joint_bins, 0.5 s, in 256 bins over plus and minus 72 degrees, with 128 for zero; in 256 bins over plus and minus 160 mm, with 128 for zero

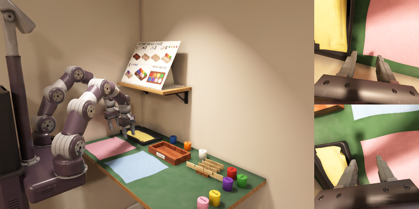R joints -31 38 14 71 -5 51 -56, 512 65 84, 14 0 -99, -99 -1 -14, 47. L joints 7 26 13 94 1 38 82, 512 243 86, 15 0 -99, -99 -1 -15, 47. Torso joints 562. Base. Camera -219 -1086 613, 62 75 -24, 77 -64 0

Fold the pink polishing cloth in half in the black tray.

123 114 138 150 135 121 129 141 128 115 137 149 126 122 130 141 128 128 128 128
